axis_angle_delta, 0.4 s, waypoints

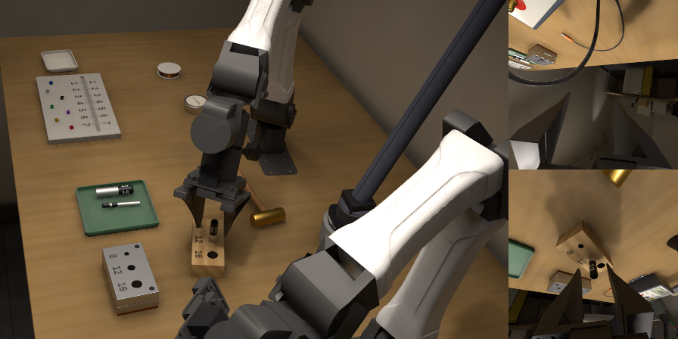R 243 -4 63, 20 34 -92, -84 54 1, 44. L 367 315 126, 65 -56 -52, 64 77 -3, 75. Camera 466 774 770, -27 -76 -59, -96 25 12

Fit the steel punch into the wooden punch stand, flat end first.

right position: -1.5 -1.7 4.0; rotation: -0.85 0.53 0.00 0.6
